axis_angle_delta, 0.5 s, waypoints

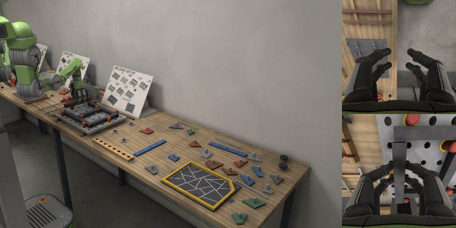R 487 31 96, -3 1 -100, -1 -100 0, 18, tips 19 -16 146, 18 18 146, -18 18 146, -18 -17 146. L 275 550 155, 0 0 -100, -100 3 0, 34, tips 19 25 146, 18 -25 147, -18 -25 147, -18 25 147. Base. Camera -581 -1716 873, 69 59 -41, 65 -76 0

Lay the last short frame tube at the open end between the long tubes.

right position: 0.1 0.1 -2.1; rotation: 0.00 0.84 0.55 0.9; gripper: 0.4; thumb: 0.0 2.6 -1.3; index: 0.0 -3.8 -2.2; middle: 0.0 -3.6 -2.1; ring: 0.0 3.4 -2.0
left position: 0.0 0.0 0.0; gripper: 3.4; thumb: 0.0 0.1 0.0; index: 0.0 -0.1 0.0; middle: 0.0 0.0 0.0; ring: 0.0 0.0 0.0
base: 0.0 0.0 0.0
